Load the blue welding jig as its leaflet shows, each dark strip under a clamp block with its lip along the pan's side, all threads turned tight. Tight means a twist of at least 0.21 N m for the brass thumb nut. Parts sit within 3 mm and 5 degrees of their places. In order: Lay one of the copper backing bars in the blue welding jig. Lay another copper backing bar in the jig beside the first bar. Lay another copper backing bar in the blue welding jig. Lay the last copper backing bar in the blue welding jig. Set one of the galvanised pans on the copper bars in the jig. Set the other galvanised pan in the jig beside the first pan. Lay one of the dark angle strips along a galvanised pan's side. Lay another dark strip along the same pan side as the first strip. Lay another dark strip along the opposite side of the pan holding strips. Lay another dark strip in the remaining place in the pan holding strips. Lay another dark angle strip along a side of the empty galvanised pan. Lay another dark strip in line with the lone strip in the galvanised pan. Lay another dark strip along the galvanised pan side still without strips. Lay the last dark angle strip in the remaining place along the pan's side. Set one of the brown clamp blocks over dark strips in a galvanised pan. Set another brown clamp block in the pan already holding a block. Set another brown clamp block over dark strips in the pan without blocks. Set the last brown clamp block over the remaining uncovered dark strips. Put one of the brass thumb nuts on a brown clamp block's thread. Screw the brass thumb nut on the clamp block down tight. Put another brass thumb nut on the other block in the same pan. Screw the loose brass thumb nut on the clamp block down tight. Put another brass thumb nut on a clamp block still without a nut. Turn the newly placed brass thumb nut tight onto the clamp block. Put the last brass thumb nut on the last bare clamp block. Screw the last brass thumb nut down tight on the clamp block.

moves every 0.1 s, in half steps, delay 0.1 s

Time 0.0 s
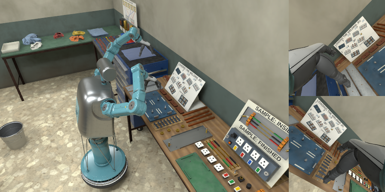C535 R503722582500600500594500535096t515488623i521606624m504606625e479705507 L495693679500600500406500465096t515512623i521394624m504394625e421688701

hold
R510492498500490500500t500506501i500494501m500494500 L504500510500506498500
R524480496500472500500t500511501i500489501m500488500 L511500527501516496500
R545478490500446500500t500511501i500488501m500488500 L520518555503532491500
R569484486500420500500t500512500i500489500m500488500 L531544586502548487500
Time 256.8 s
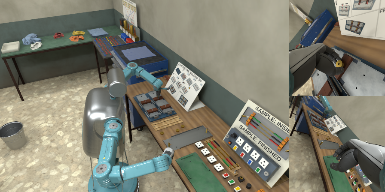C535 R523753444512597523542474587022t515529624i522565625m504565625e441728406 L519785649500600500506500400020t515471624i524436625m506436625e464722666

L500500500500530500500
L500500502500576500500t504472489i497516495m500512495e442496530
L500498502498608498500t504476492i497514496m500510496
L500498500498618500500t504473490i497515495m500511496
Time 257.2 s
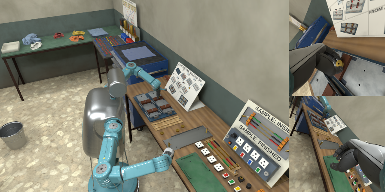C535 R523753444512597523542474587022t515529624i522565625m504565625e441729406 L519785649499600500471500404018t514470624i524436626m506437624e453722671

L500500500500618500500t505470488i497517494m499513495
L502500498500614498500t505468486i497518493m499513494
L500500498500608498500
L500498498500598498500
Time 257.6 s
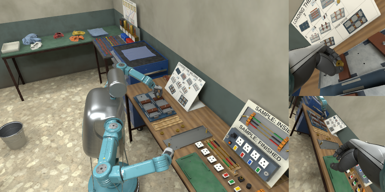C535 R523753445512597523542474587022t515529624i522565625m504565625e441729406 L519785650499600500410500457017t515470624i524436626m505438625e432729676

L502498498500592500500t505469487m500513494
L502498498500588500500
L499498496500586500500
L499498496500586500500
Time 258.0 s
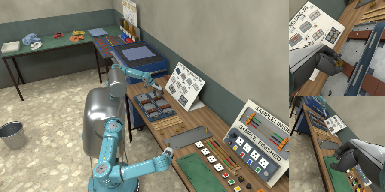C535 R523753445512597523542474587022t515529624i522565625m504565625e441729406 L519785650500600501402500522017t515469624i524436626m505438625e427730677

L499498496500588500500e538486500
L499498496500592500500
L499498496500598502500
L497500496500608502500
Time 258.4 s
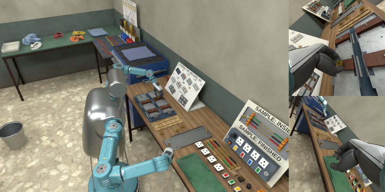C535 R523753445512597523542474587022t515529624i522565625m504565625e441729406 L519785650501600501434500576017t517470624i524436626m505439624e438728676

L497498494500612502500t500469487i497519493m500511495
L495498495500602502500
L495498495500576502500
L493498497500540502500
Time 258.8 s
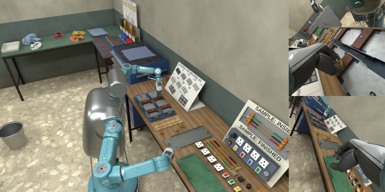C535 R523753445512597523543474587022t515529624i522565625m504565625e441729406 L520785650501600500501500600016t519470624i522435626m505441624e455728671

Lt497469487i499520493m501508496
hold
Lt495468487
L491498497501508504500
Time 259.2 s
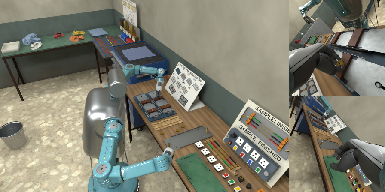C535 R523753445512597523542474587022t515529624i522565625m504565625e441729406 L520785649502600499510500599017t520470624i524435626m506441624e456728670

L494498499503542504500
L496498499503578504500e567492462
L496498499503566504500
hold
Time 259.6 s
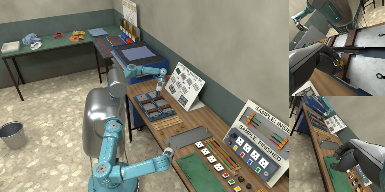C535 R523753444512597523542474587022t515529624i522565625m504565625e441729406 L520785649501600499542500591017t518470624i524435626m506441624e466727665

Lt496468486m499507496
hold
hold
L496498499502546502500
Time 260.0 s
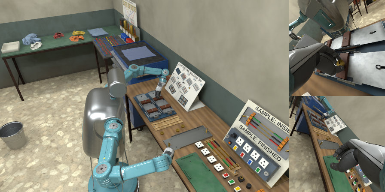C535 R523753445512597523542474587022t515529624i522565625m504565625e441729406 L520785649501600500547500588017t517469624i525434626m505441624e466727665

L497498496502582502500t496469487
L497498496501566504500
Lt504471488i495524491m501507497
L495498507502506502500t512478491i496521493m500508497
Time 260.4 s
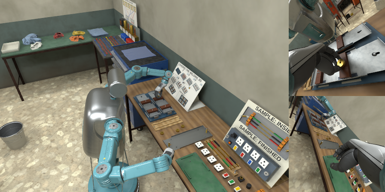C535 R523754444512597523542474587022t515529624i522565625m504565625e441729406 L520785648500600499577501564000t505455619i525436626m506445622e473727660

Lt512483493
L502502510i497519493m499512495
L500502510504498501500t511488494i497517493m499510495
L500500510504494501500t509502501i498508497m500502499
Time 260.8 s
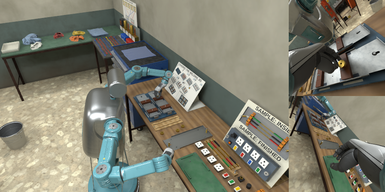C535 R523753444512597523542474587022t515529624i522565625m504565625e441729406 L520785647500600498577501563000t507451619i524438626m506442624e473727660

L500500510502482502500t505521506i500496499m500490501
L500500510502468502500t504527507i500493500m500487502
L498500513504448501500t505531507i500492500m500489502e471496523
L496504511504424501500t508529506e445492536
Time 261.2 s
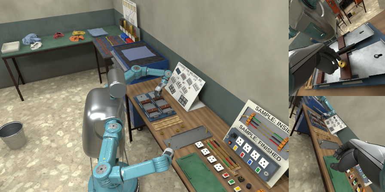C535 R523753444512597523542474587022t515529624i522565625m504565625e441729406 L520784648501600499566500575014t509463621i524433625m506434625e469727663

L493504507500408502500t509520502i500498500
L494498503500404502500t503502501
L494500501500408502500t500494500i500501500
L496502501498420500500t498491500
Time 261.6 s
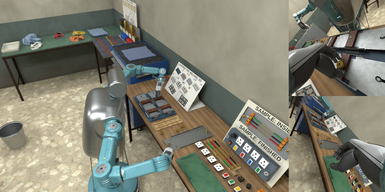C535 R523753444512597523542474587022t515529624i522565625m504565625e441729406 L519785649500600501507499600038t517483625i524430626m506431625e454727671

L496502501498442500500
hold
L500500500500494500500
hold
